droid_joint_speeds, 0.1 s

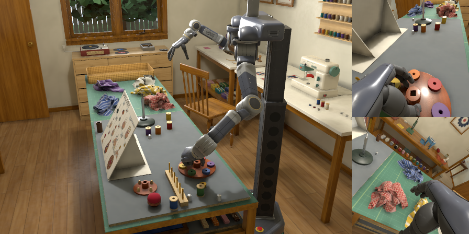R joints 84 68 -63 107 76 -84 -1, 439 -363 318, 0 0 -100, 97 26 0, 96, tips 15 -12 123, 21 106 124, 4 106 125, -13 107 122, -28 104 102. L joints 85 51 -62 37 87 -96 -76, 311 504 47, -25 -43 -87, -86 51 0, 46, tips 15 -16 124, 24 -78 126, 6 -77 125, -10 -40 66, -21 -39 59. Torso joints 725. Base. Camera 300 1837 841, 7 -92 -39, -100 -7 -2

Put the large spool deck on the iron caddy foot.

[-0.01, 0.00, 0.00, 0.00, 0.00, 0.00, 0.00, 0.00, 0.000, 0.000, 0.000, 0.000, 0.000, 0.000, 0.000, 0.000, 0.000, 0.000, 0.000, 0.000, 0.000, 0.000, 0.000, -0.01, 0.00, 0.00, -0.01, 0.00, 0.00, 0.00, 0.52, 0.000, 0.000, 0.000, 0.000, 0.000, 0.000, 0.000, 0.000, 0.000, 0.000, 0.000, 0.000, 0.000, 0.000, 0.000, 0.000, 0.000, 0.000, 0.00]
